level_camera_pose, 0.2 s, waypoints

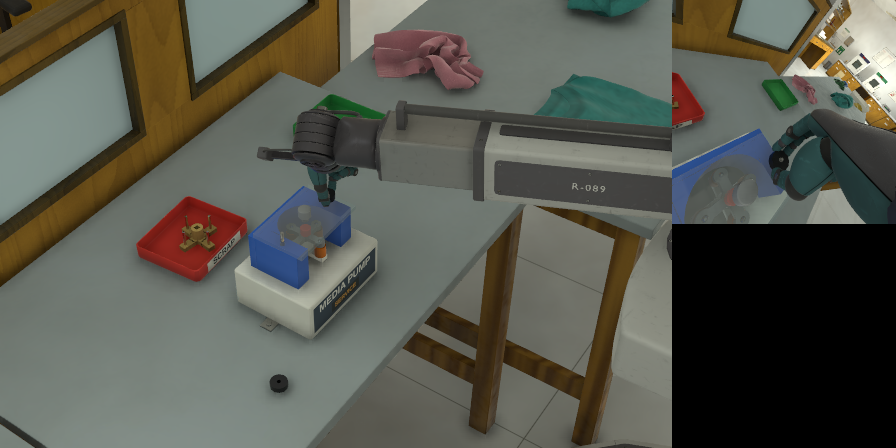R -38 1161 1356, 0 100 0, 19 -1 98, 20, tips 12 29 121, 27 61 122, 8 66 122, -8 29 64, -17 31 56. Base. Camera 1337, -1 67 74, 100 2 0
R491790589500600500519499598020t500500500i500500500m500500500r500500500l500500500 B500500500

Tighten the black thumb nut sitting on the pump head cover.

R490790589500600500519499598006t502504499i501496499m500498500l501500501
